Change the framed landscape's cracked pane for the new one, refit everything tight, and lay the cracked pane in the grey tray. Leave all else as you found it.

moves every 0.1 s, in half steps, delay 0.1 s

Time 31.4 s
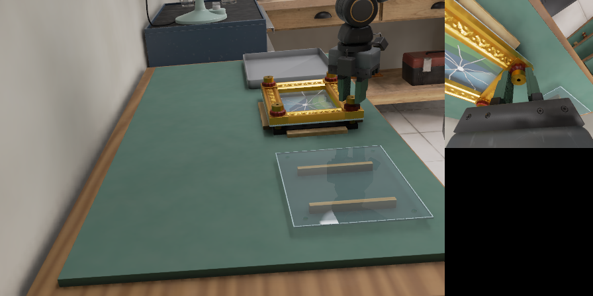C524 R567591501500600499590499457025e639496507

R500500500501384501500
R499500501501384501500
R499500501501384501500
R499500501501384501500
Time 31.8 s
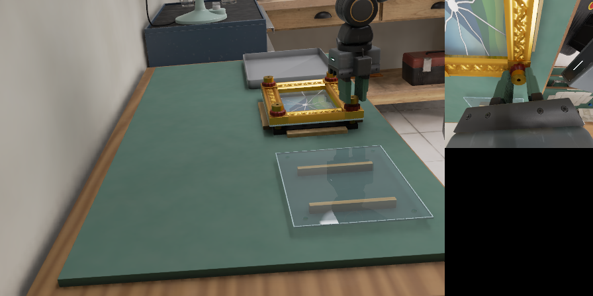C524 R568591501501600499586500552025e639496507

R499500501501382501500
R499500501501384501500
R500500500501392501500
R500496500501432501500
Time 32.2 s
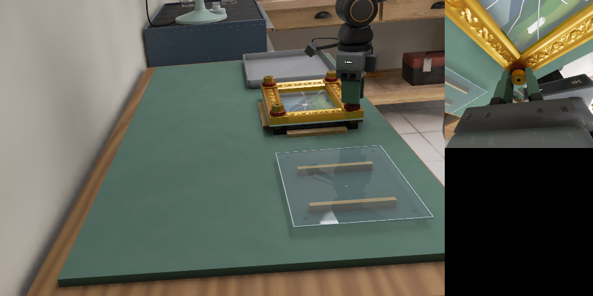C524 R568591501500600500527500596025e639496507

R500492500500478500500
R500490500
R499490501500500500500
hold
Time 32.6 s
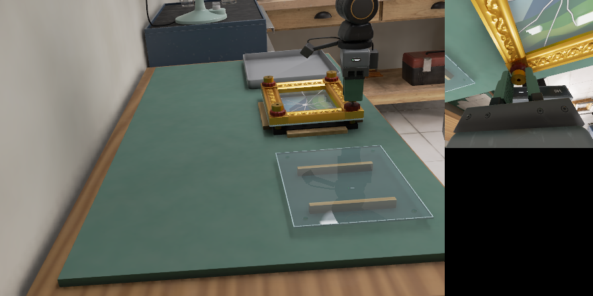C524 R567589501500600500517500599025e640495507

R500498500
hold
hold
R500498500
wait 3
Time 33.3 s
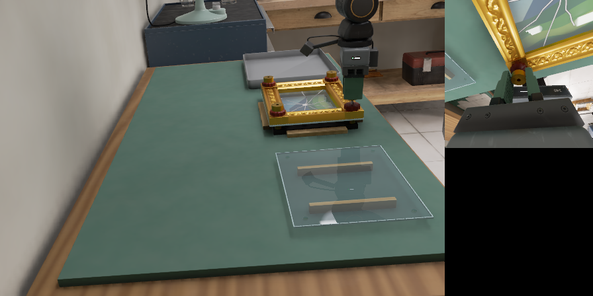C524 R567589501500600500517500599025e641495507

R499500499500514500500
R498500494500534500500
R495500491500558500500
R494500490500578500500
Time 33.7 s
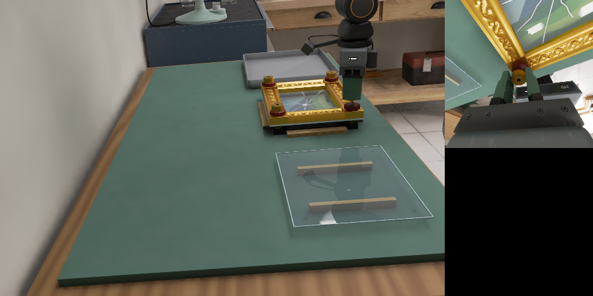C524 R567589500500600500541500591025e640496507

R492500488497592500500
R492500488497598500500
R491498487500600500500
R492498485500598500500
